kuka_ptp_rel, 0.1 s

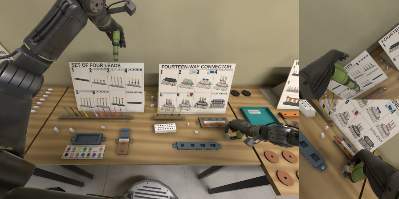R joints -67 110 19 104 31 -6 60, 421 -383 830, 1 -1 -100, 92 39 1, 10, tips 15 28 125, 15 62 126, 6 44 68, -9 40 59, -21 40 54. L joints 87 35 -56 90 58 -97 43, 580 186 1180, 0 0 -100, -100 0 0, 96, tips 15 12 123, 21 -106 124, 4 -106 125, -13 -107 122, -28 -104 102. Torso joints 462. Base. Head 6 49. Camera 101 7 1429, 65 7 -75, 10 -99 0

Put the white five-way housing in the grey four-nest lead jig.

R: PTP_REL {A1 2.63, A2 0.99, A3 -2.86, A4 0.20, A5 0.59, A6 1.29, A7 -0.29}
R: GRIP(0.0)
R: SET_thumb({thumb_x 0.0, thumb_y -1.1, thumb_z 0.0})
R: SET_middle({middle_x 0.1, middle_y 0.1, middle_z -1.8})
R: SET_ring({ring_x 0.1, ring_y 0.9, ring_z -0.7})
R: SET_little({little_x -0.1, little_y 0.3, little_z -1.2})
